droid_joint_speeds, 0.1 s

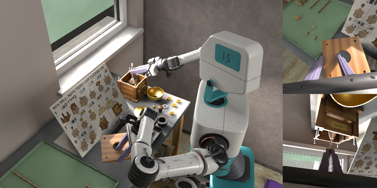R joints 90 90 -92 132 -148 49 -111, 537 -375 157, 90 -4 -43, 5 100 1, 7. L joints 116 41 -105 129 -102 89 111, 442 186 111, 46 18 -87, 41 -91 3, 52. Torso joints 252. Base. Camera 131 1010 1215, 19 -74 -65, -97 -25 0

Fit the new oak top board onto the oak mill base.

[0.00, 0.00, 0.00, 0.00, 0.00, 0.00, 0.00, 0.72, 0.00, 0.00, 0.00, 0.00, 0.00, 0.00, 0.00, 0.67, 0.000, 0.000, 0.000, 0.00]
